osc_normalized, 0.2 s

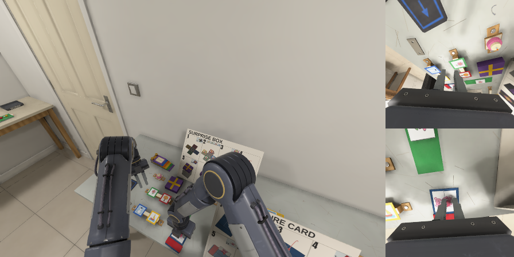R 320 116 18, 0 0 -100, -31 -95 0, 15. L 484 364 82, -37 -38 -85, 72 -70 0, 20. Base. Camera 58 19 817, 78 15 -61, 19 -98 0

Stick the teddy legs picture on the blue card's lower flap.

[0.051, 0.031, 0.267, 0.000, 0.000, 0.000, 0.08, 0.003, 0.002, -0.003, 0.000, 0.000, 0.000, 0.63, 0.000, 0.000, 0.000]
